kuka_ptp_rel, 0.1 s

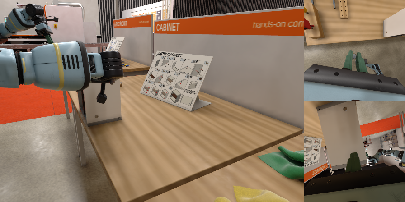R joints 91 50 -68 61 145 -80 90, 587 -274 975, 1 93 -36, -100 1 1, 0. L joints 87 69 -40 112 89 -95 23, 484 356 1059, 29 -22 -93, -31 -94 13, 13. Torso joints 428. Base. Camera 433 -996 1139, 45 83 -33, 88 -47 1

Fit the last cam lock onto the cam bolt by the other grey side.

R: PTP_REL {A1 -0.01, A2 0.05, A3 0.00, A4 0.12, A5 0.00, A6 0.06, A7 0.03}
L: PTP_REL {A1 0.53, A2 -3.56, A3 -0.79, A4 -2.82, A5 1.45, A6 -1.26, A7 5.91}
L: GRIP(0.0)
